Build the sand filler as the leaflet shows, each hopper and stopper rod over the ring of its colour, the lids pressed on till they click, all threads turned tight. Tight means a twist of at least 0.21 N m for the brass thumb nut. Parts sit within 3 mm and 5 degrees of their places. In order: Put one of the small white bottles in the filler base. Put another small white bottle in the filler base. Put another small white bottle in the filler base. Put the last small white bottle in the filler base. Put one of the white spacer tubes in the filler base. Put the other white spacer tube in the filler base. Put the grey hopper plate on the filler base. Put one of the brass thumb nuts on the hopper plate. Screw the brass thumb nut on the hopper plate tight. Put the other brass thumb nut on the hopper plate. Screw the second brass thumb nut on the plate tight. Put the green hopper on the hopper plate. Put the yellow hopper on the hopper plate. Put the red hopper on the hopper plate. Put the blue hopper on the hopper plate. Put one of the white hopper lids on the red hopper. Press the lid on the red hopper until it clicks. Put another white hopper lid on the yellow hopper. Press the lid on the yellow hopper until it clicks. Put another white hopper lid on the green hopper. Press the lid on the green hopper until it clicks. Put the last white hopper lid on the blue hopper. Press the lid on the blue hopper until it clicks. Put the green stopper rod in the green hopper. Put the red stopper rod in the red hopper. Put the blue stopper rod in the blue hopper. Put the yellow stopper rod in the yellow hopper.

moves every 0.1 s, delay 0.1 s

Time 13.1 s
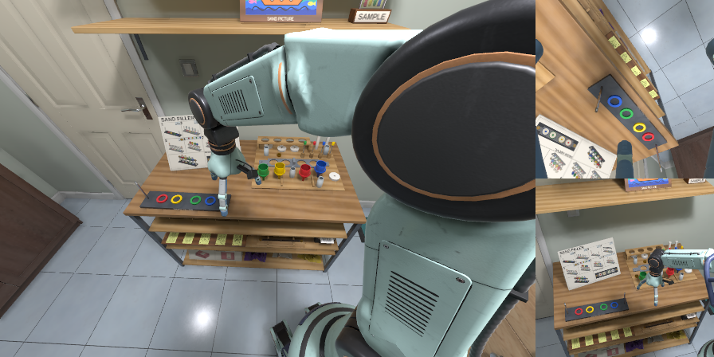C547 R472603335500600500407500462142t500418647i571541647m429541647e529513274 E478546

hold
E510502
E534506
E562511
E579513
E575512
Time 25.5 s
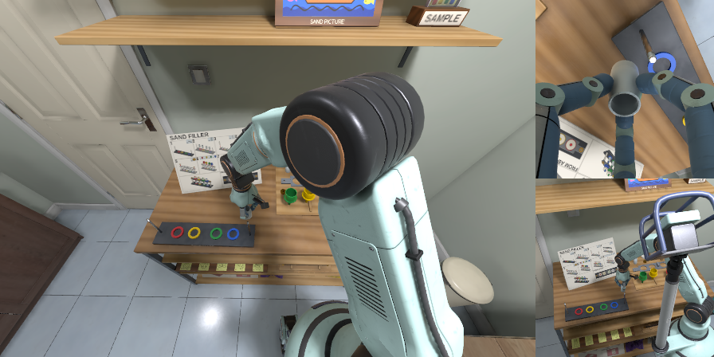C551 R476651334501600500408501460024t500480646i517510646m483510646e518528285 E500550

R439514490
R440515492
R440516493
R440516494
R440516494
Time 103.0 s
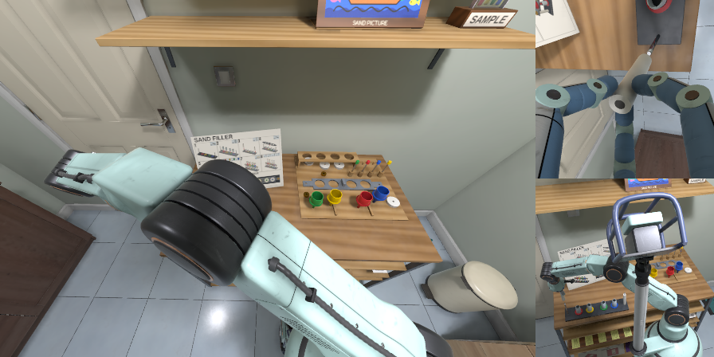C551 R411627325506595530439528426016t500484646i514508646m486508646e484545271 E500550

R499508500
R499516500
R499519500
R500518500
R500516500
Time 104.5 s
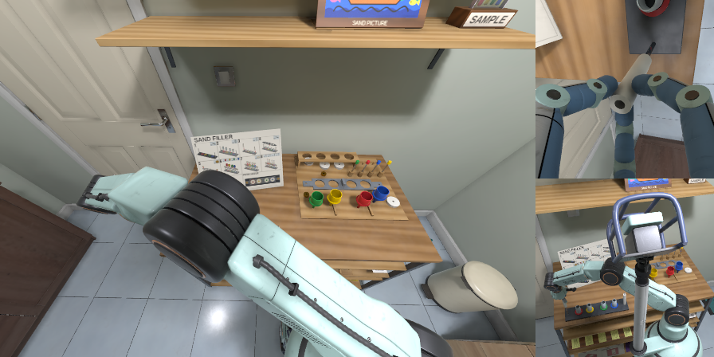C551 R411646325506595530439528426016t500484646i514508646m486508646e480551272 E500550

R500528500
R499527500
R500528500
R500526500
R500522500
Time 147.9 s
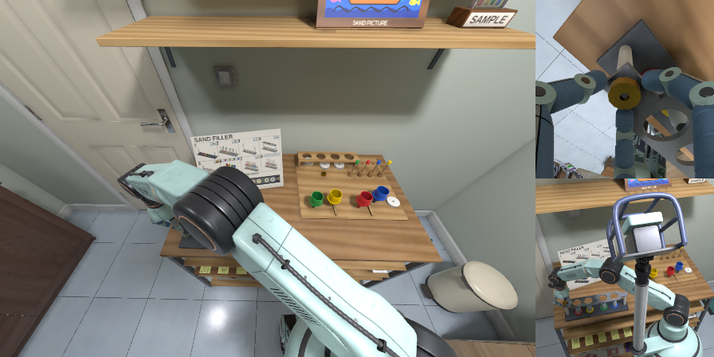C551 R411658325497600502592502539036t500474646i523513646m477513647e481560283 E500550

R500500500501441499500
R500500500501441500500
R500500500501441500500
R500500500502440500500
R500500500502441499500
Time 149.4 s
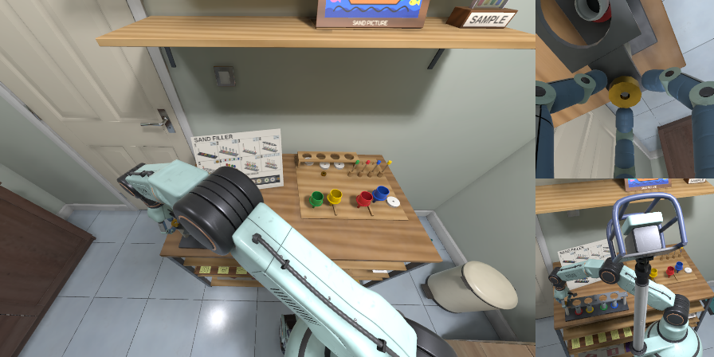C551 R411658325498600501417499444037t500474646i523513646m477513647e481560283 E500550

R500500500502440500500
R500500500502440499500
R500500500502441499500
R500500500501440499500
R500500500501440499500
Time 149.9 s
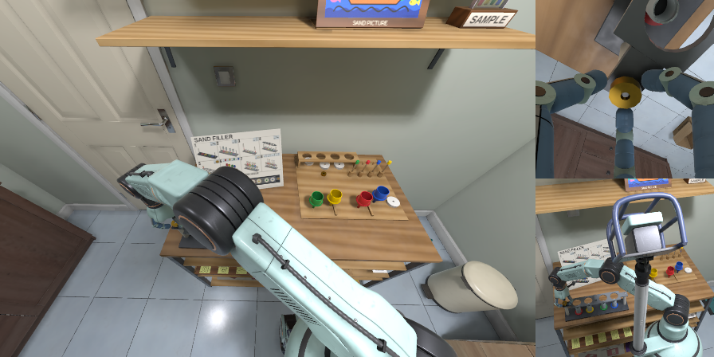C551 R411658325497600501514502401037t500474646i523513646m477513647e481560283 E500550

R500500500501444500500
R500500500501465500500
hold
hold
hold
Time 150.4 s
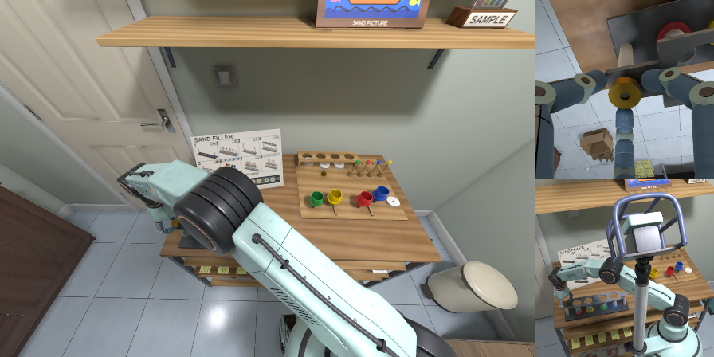C551 R411658325498600501571502429037t500474646i523513646m477513647e481560283 E500550

R500500499
Rt500505500i496498500m505497500
Rt500511500i490495500m510495500
Rt500509500i493496500m507496500
Rt500503499i495497498m506497498
Rt500506496i490494494m510494494
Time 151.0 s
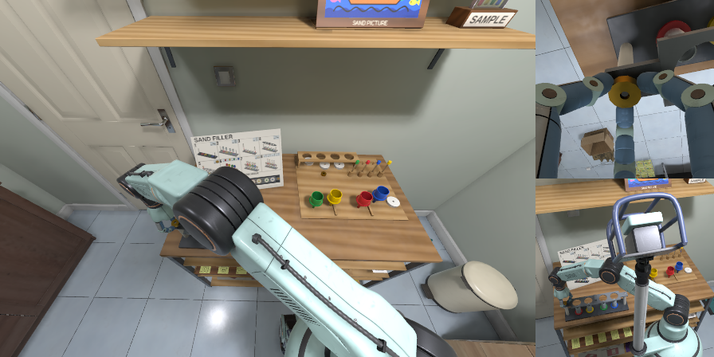C551 R411658325498600501570503429025t500480647i518511647m482510648e481560283 E500550

Rt500511494i484491491m516491490
R500500500500504500500t500508497i490494495m510494495
R500500500500524501500t500507497
R500499500499546501500
R500500500498556500500i489494495m509493495
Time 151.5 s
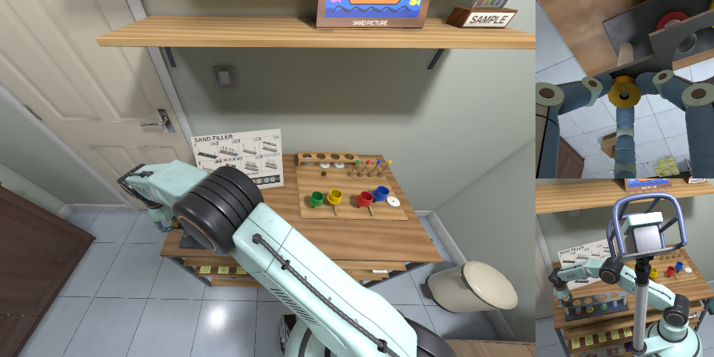C551 R411658325497600502551503414024t500480646i518510646m484510646e481560283 E500550

R500500500498559500500t500509496i488494494m511492494
R500500500499560501500t500511495i486493493m513491493
R500500500499559501500i486492492m513491492
R500499500498560501500
R500500500498559501500
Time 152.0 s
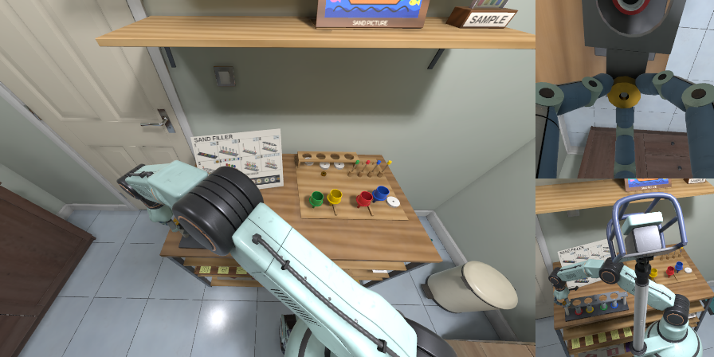C551 R411658325497600502446500416023t500480646i517510646m483510646e481560282 E500550

R501500500498560500500
R501499500498560500500
R500499500498559501500
R500499500499559501500
R501499499499559501500
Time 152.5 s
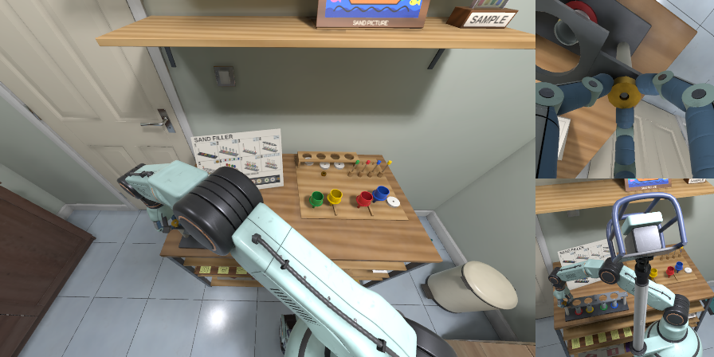C551 R411658325498600501403497523023t500480646i517510646m483510646e481560283 E500550

R500500499498559501500
R500500499498559501500
R500499499498560501500i487491493m513490492
R500499499499559501500
R500499499499560501500
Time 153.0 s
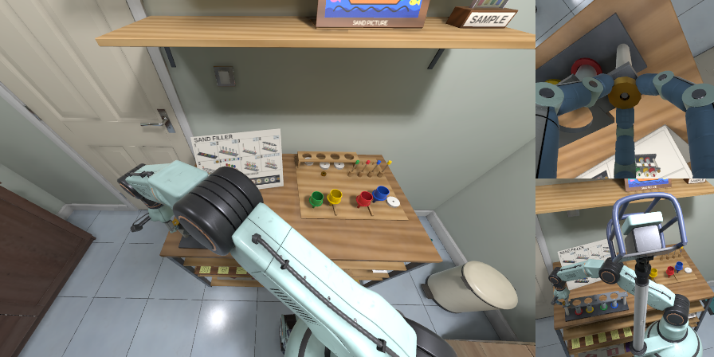C551 R411658325498600501467498594023t500481645i517510646m483510646e481560283 E500550

R500499499498559501500
R500499499498559501500
R500499499499560501500
R499499499499560501500
R499499500498559501500
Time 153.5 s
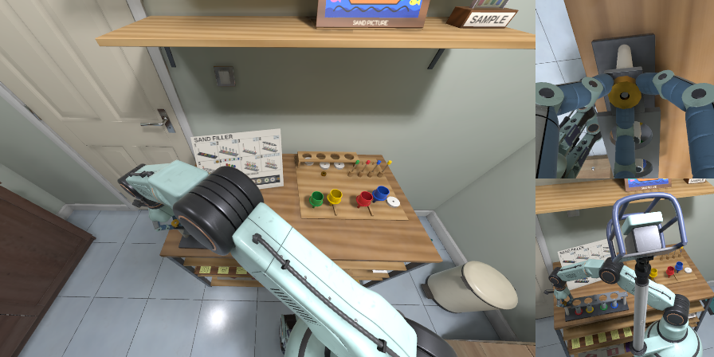C551 R411658325497600501570501571023t500480645i517510646m484510646e481560283 E500550

R499499500498560501500
R499499500499559500500i486491492m512489493
R499499500499555500500t500508497i489493495m509492495
R499499500499534501500t500503499i496498499m503497499
R500499500500513501500t500499500i501501500m499501500
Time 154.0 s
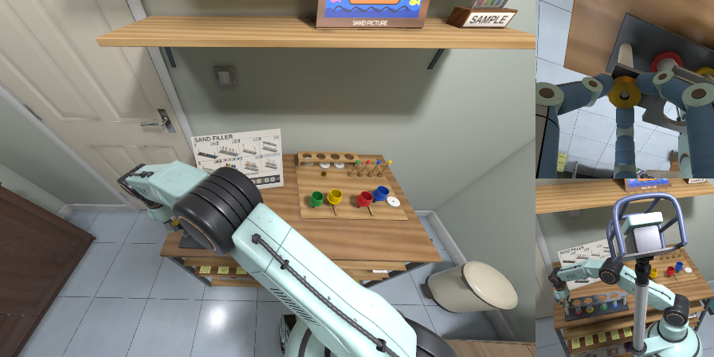C551 R411658325498600501597503475024t500480646i517510646m483510646e481561283 E500550

Rt500497500i503501500m497502500
Rt500496500i503502500
hold
Ri502501500m498501500
Rt500499500i502501500m497501500
R500501500500496500500t500499500
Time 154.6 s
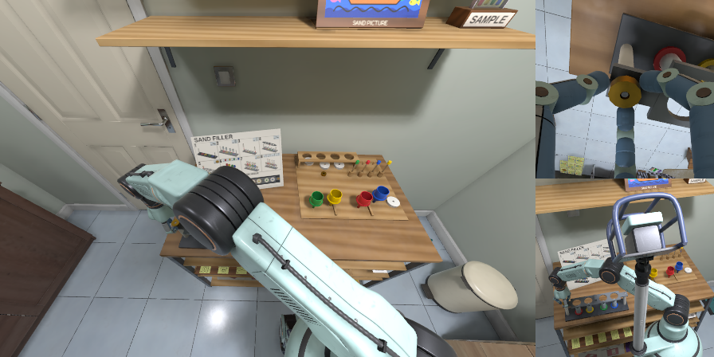C551 R411658325497600501596503471032t500476646i521512646m480512646e481560283 E500550

R500501500500475499500t500498500
R500500500501453499500i501501500
R500500500502444500500
R500500500502442500500
R500500500501441499500
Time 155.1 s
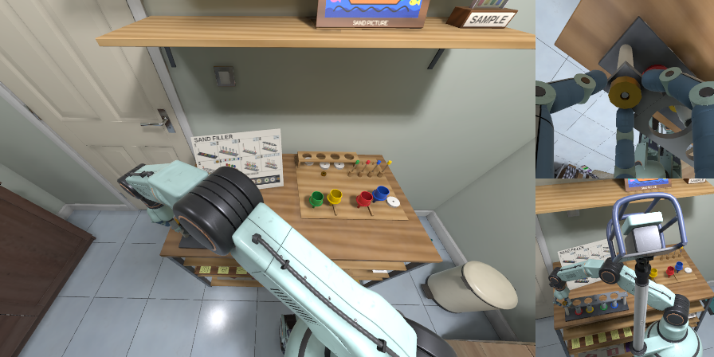C551 R411658325497600501596502528036t500474646i523513646m478513646e481560283 E500550

R500500500501441499500m499500500
R500500500501440499500
R500500500502441500500
R500500500502441500500
R500500500501440499500
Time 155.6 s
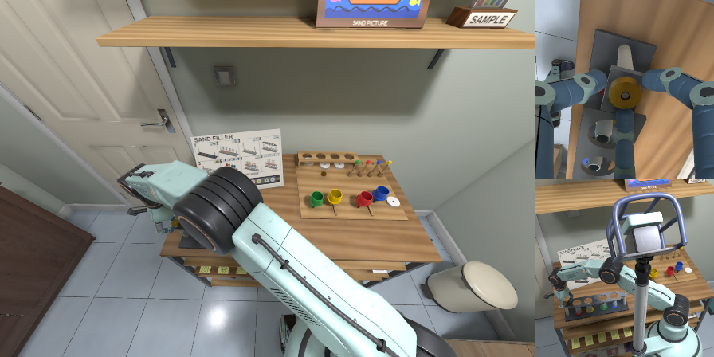C551 R411658325497600501518499598037t500473646i523513646m477513646e481560283 E500550

R500500500501441499500
R500500500501440499500
R500500500502440500500
R500500500502441500500
R500500500502440499500
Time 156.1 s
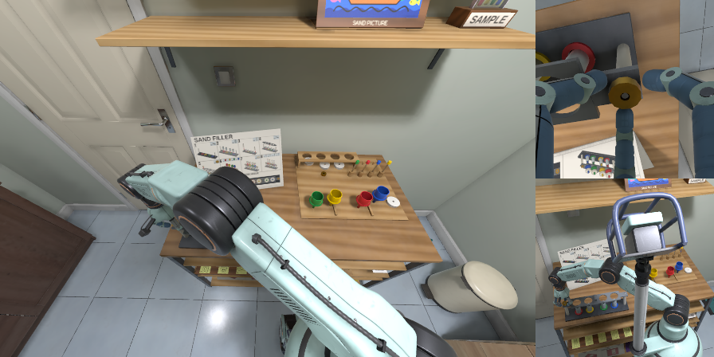C551 R411658325497600501419497559037t500473646i523513646m477513646e481560283 E500550

R500500500501441499500
R500500500501441499500
R500500500502440499500
R500500500502441500500
R500500500501441500500
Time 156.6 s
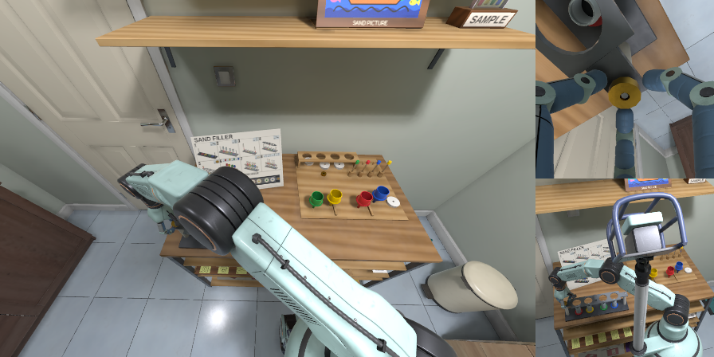C551 R411658325498600501412498453037t500473646i523513646m477513646e481560283 E500550

R500500500501440499500
R500500500502445499500
R500500500501466500500
hold
R500500500500498500500
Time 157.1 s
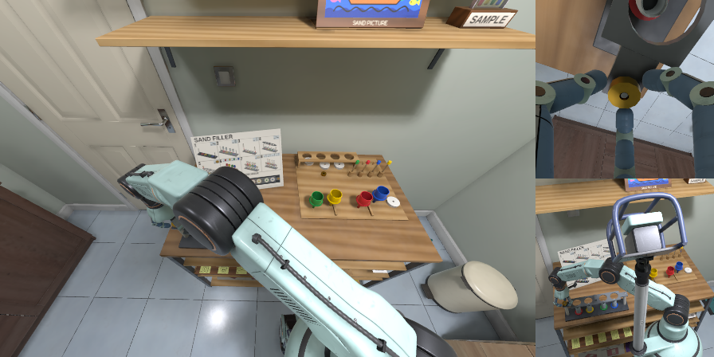C551 R411658325497600501488501401037t500473646i523513646m477513646e481560283 E500550

hold
hold
Rt500505500i495497500m504498500
Rt500511500i490494500m509495500
Rm509495500
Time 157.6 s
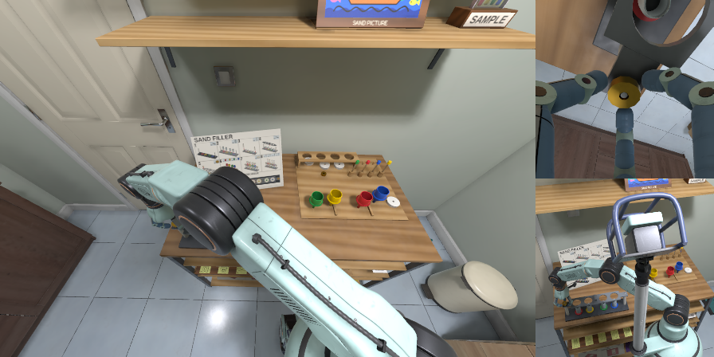C551 R411658325497600501490501401033t500476646i521512647m478512646e481560283 E500550

Rt500502499i496498498m503498499
Rt500507495i489493493m510494494
Rt500514492i481488487m518490488
R500500500500504500500t500512494i485491491m514492492
R500499500500522500500t500511495
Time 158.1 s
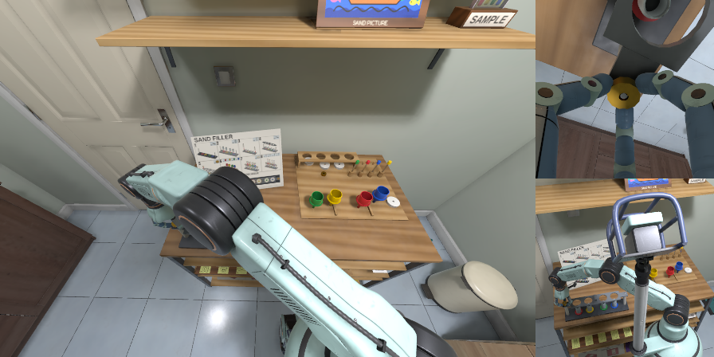C551 R411658325497600501489501401023t500480645i517509646m483509645e481560283 E500550

R500499500499541500500
R500499500499550501500m512492493
R500499500499552501500t500512494i484492491m513491492
R500499500499552501500t500514494i482490490m516490491
R500499500498550500500t500515493i480489488m518488489
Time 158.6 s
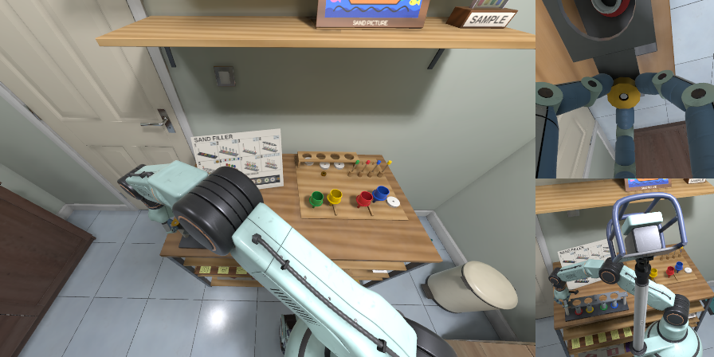C551 R411658325497600502421499438023t500480645i517509646m483510645e481560283 E500550

R500499500498551500500t500516492i479488487m519488488
R500499500499551501500
R500499500499551501500
R500499500498552501500
R500499500498553501500
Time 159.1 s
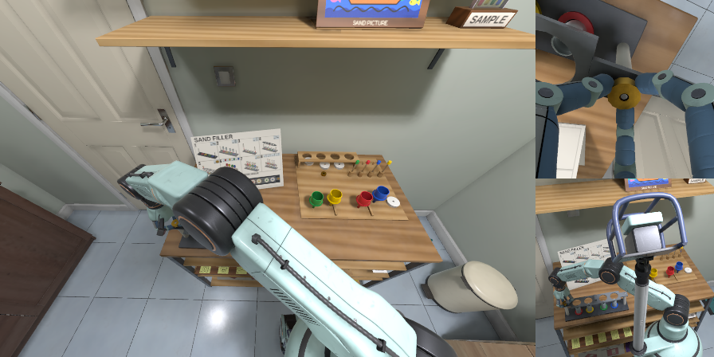C551 R411658325498600501404497529023t500481645i517509646m484510645e481560283 E500550

R501499500499550501500
R501499500499545500500
R500499499499539500500
R500499499499536501500i478489487m518486489
R500499499499534501500t500510496i484492492m511489493
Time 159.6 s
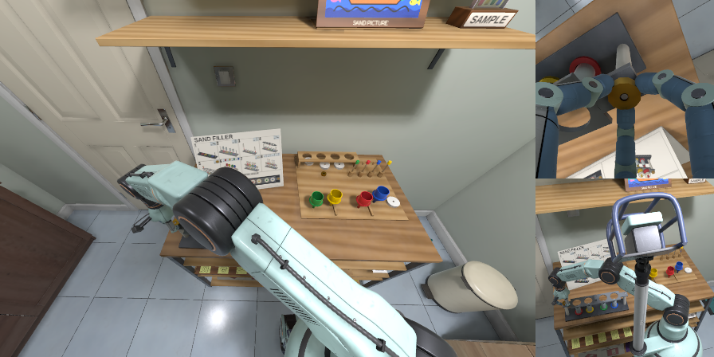C551 R411658325498600501458498591023t500481645i517509646m484510645e481561283 E500550

R500499499499534500500t500512495i482491490m513488492
R500499499499533500500t500514494i480490488m515487490
R500499499500521501500t500516492i477489486m517486488
hold
R500499499500501500500m517485489
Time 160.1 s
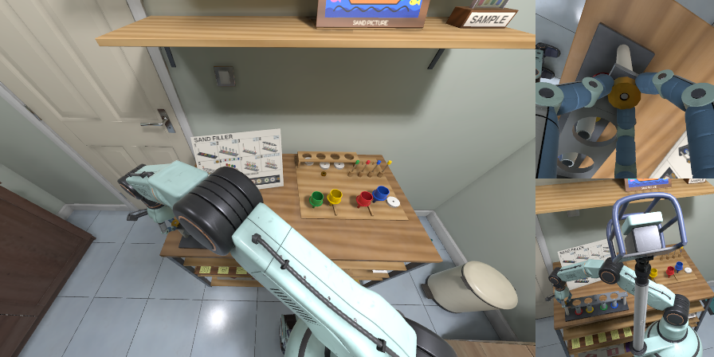C551 R411658325497600502507499600023t500481645i518509646m485511645e481560283 E500550

Rm516485489
hold
R500499499500502500500
R500499499500515500500
R500499499499527501500
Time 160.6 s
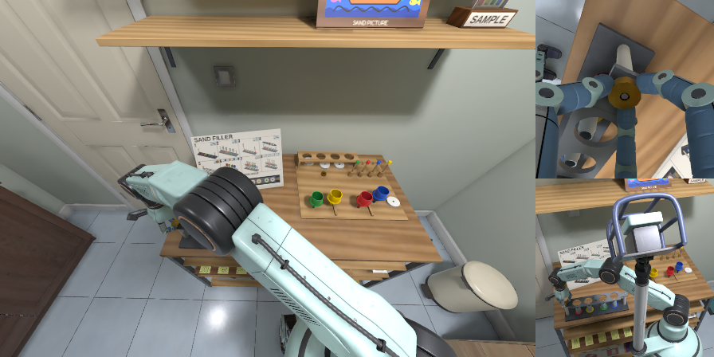C551 R411658325498600501511499599023t500481645i517509646m485511645e481560283 E500550

R500499499499521501500m515484489
hold
hold
Ri476490486m514482489
R499499499500503500500
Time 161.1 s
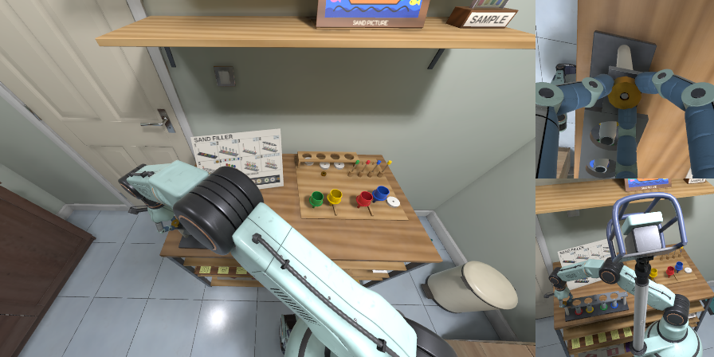C551 R411658325497600501534500594022t500481645i518509646m485511645e481560283 E500550

R499499499500516500500
R499499499499527500500i476491486m513481489
R500499499499520500500
R500499499500508500500
hold
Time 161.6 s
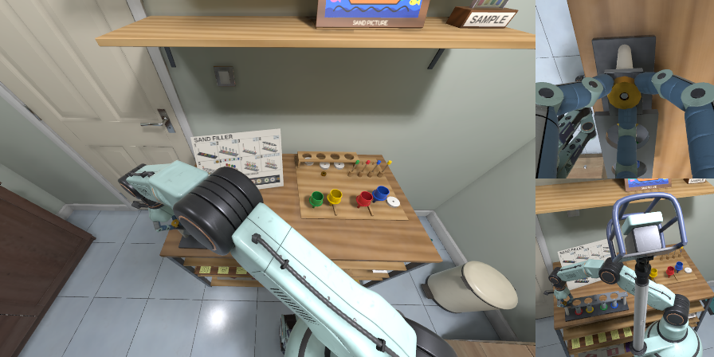C551 R411658325498600501558501581022t500481645i517509646m486512645e481561283 E500550

Rt501516492m512479489
R499499499500503500500
R499499499500516501500
R499499499499527501500
R499499499499522500500t501516492i476492487m511478489
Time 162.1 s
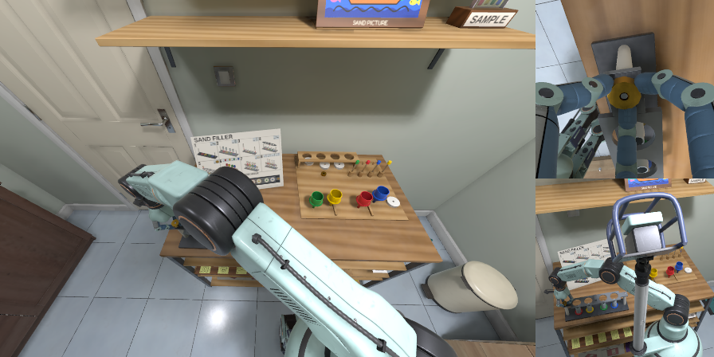C551 R411658325497600501570501572022t500480645i517508645m486512645e481560283 E500550

R499499499500509500500
Rt501516492i476493487m510476489
hold
R499499499500503500500
R499499499500516500500
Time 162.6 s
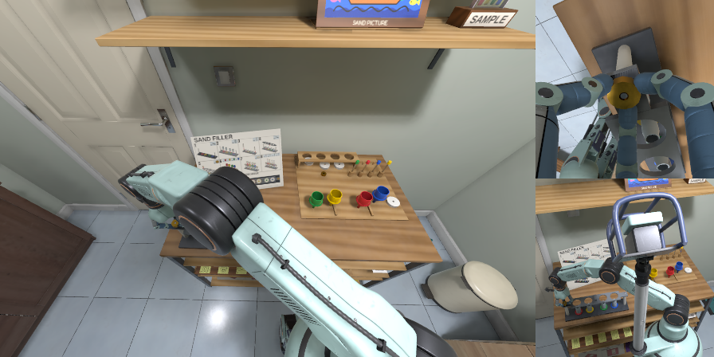C551 R411658325497600501579501562022t500480645i517508645m486512645e481560283 E500550

R499499499499528500500t501516492i476494487m509475489
R499499499499521501500
hold
R499499499500503500500t501517491i477495487
hold
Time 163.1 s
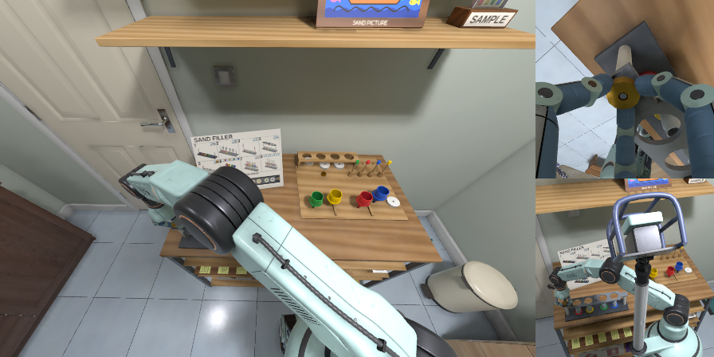C551 R411658325497600501592502538022t500480645i515510645m484510645e481560283 E500550

Rt501518491i481492488m512478488
Rt501518491i483490489m513479488
hold
hold
R499499499500515500500t501521489i481487488m518478485
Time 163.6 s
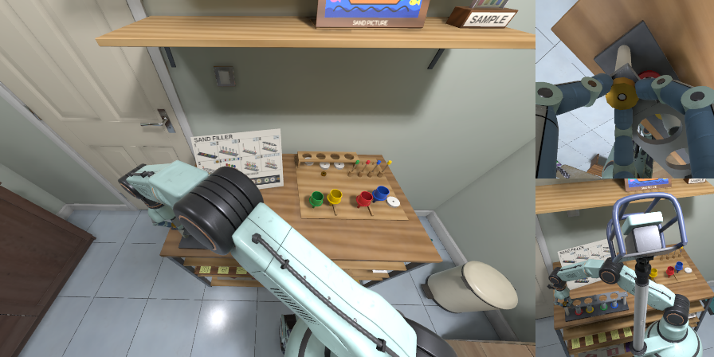C551 R411658325498600501593502537022t500480645i513511644m482509645e481561283 E500550

R499499500500528500500t501524487i479486485m521477482
R499499500500522501500t501524486i478486485m521476482
Rt501523487
Rt501523487m518473482
R498499501500501500500
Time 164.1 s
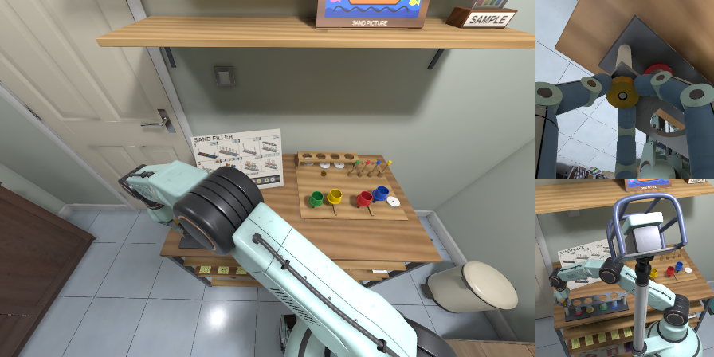C551 R411658325497600501599502511022t500479645i515508645m485511645e481560283 E500550

hold
Rt501524487m516473482
R499499500500504500500
R499499500500517500500
R499499500499528501500
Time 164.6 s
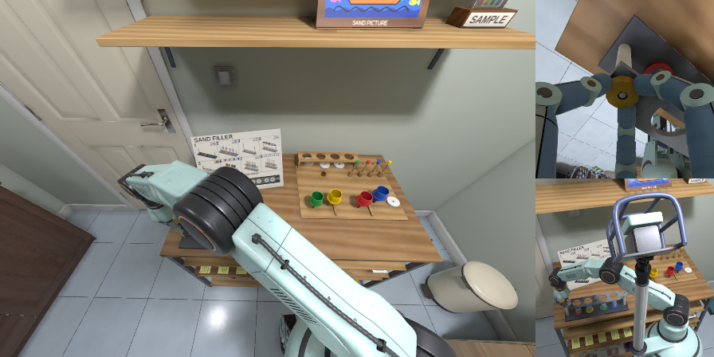C551 R411658325498600501600502507022t500479646i516508645m486511645e481560283 E500550

R499499501499522501500t501524487i474491485m515471483
Rt501524486i470489481m518484486
Rt501522487i469485479m522506492
Rt501520489i474484482
Rt501520489i475484482m521507493
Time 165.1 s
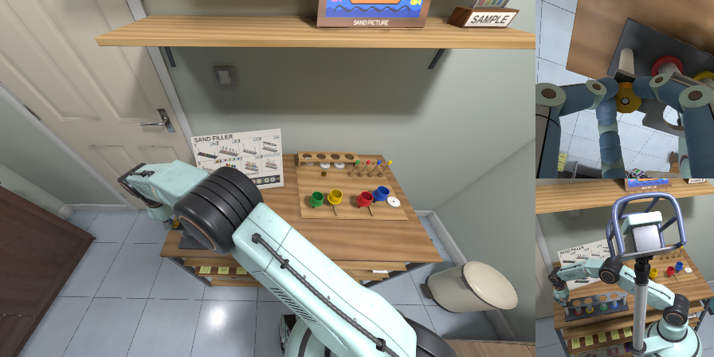C551 R410658325497600501598503483016t500485643i513509644m490487635e481561283 E500550

R503500497500500499500t501519490m520507493
Rt501518490i474483481
R503499498t501512494i482488489m513502495
R503496498t500503498i495497498m503501499
R503492498t500498500i501501500m499500500
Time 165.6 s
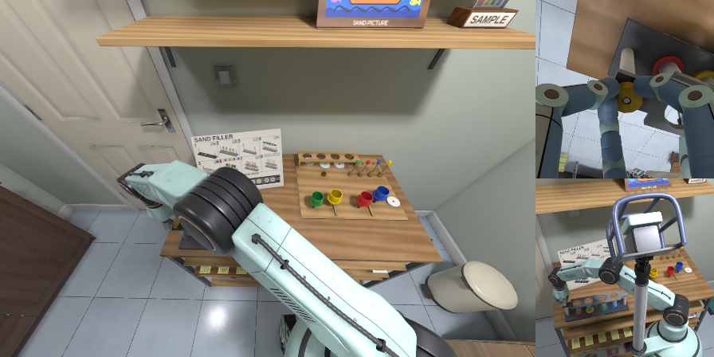C551 R410658325497600501598503482016t500485644i514509645m490488636e481561283 E500550

R503490499t500497500i503502500m497502500
R501492499t500495500i506504500m493505502
R500497500t500493501i507504501m490511506
Rt500493502i506502501m491517508
R500500500t500495502i504501501m493516507
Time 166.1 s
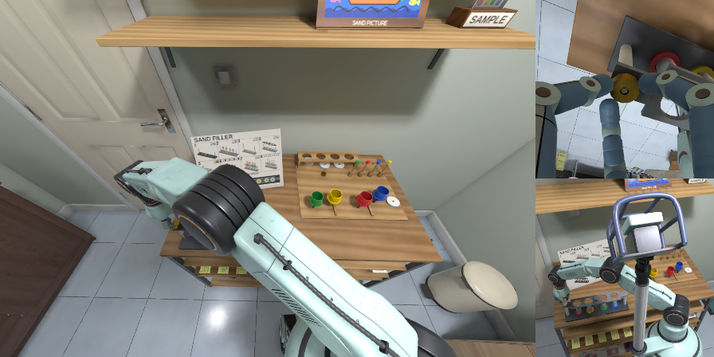C551 R411655325497600501598503482026t500478645i520513646m482495640e482559282 E500550

Rt500497502m496513505
R500497500t500498501m498508503
R500489500m499505501
R504484501500499500500t500497500i503501500m497504501
R513488504500496500500
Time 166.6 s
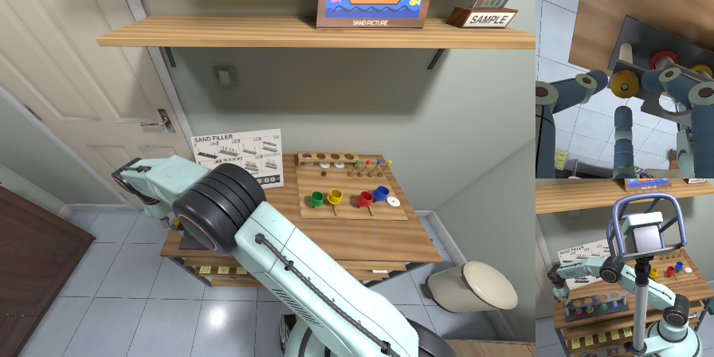C551 R411651325497600501598503483036t500474647i522513647m477512646e482558282 E500550

R525494508500492500500
R541498513500488499500
R552500518499485499500m500501500
R560500520499482498500
R562500520500481498500
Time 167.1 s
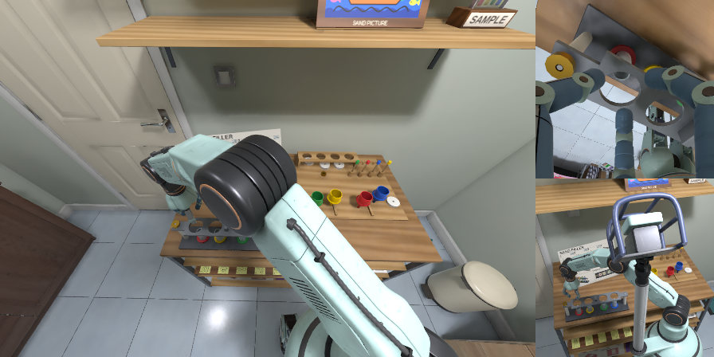C551 R431649331498600500600502503041t500471647i525514647m475514647e492547284 E500550

R563500520500481498500
R562500520500482498500
R562500521500481498500
R561501522500481498500
R560503523500481498500
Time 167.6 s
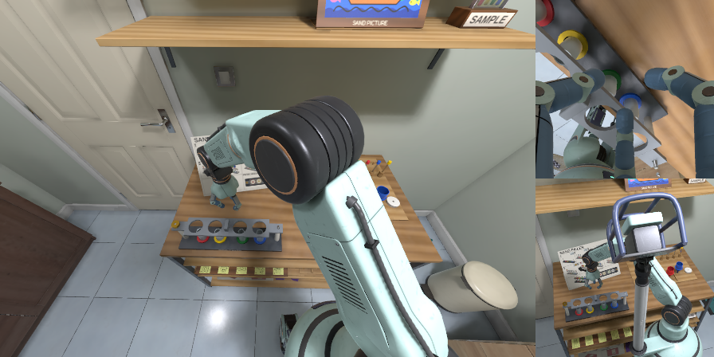C551 R465649343501600500592499538041t500471647i525514647m475514647e509536288 E500550

R560505525500481498500
R559506527501481498500
R559508528501481498500
R557510530501481498500
R556512531501481498500
